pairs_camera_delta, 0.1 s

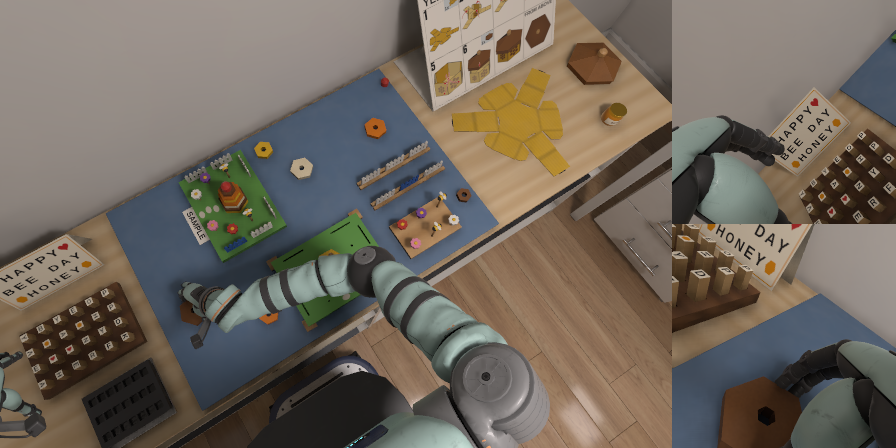R -318 190 1052, -22 50 83, -68 -69 24, 55, tips 13 5 104, 20 72 105, 5 73 105. L -493 254 736, 0 32 95, 53 80 -28, 81, tips 13 10 103, 18 -89 104, 3 -89 105. Base. Camera 1098, 0 -32 -95

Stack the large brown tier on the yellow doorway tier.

R: position x=+32 y=-20 z=-23 rotation rx=-0.5 ry=+0.1 rz=+1.6 grip=-14 thumb thumb_x=+1 thumb_y=+15 thumb_z=-1 index index_x=+0 index_y=-8 index_z=+0 middle middle_x=+0 middle_y=-8 middle_z=-1 | L: position x=+1 y=+0 z=+0 rotation rx=+0.0 ry=-0.1 rz=+0.0 | base forward=+0 left=+0 turn_left=+0.0
